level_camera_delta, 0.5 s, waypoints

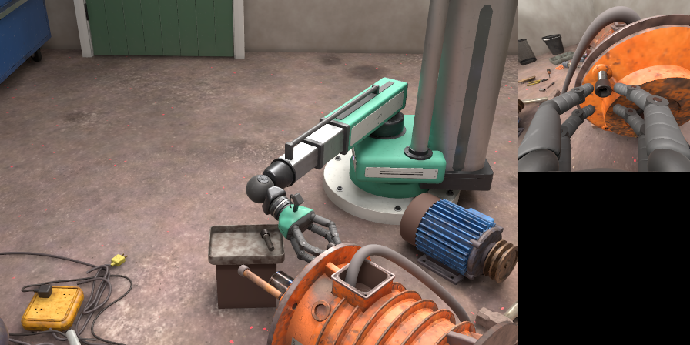R 159 908 1157, 66 27 -70, -74 10 -66, 28, tips 19 -22 147, 18 22 147, -18 22 147, -18 -22 147. Camera 1184, 0 51 86, 100 1 0

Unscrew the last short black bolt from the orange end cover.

R512491508576530414499t500500500i500500500m500500500r500500500
